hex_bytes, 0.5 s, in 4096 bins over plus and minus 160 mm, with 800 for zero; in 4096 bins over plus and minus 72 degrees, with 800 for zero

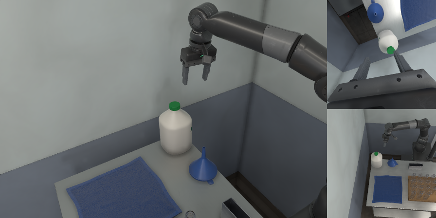R 87 454 824, -9 99 13, -92 -3 -39, 69. Camera 828, -3 57 82, 100 6 0

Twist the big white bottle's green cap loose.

5E190A9C885084CE47604
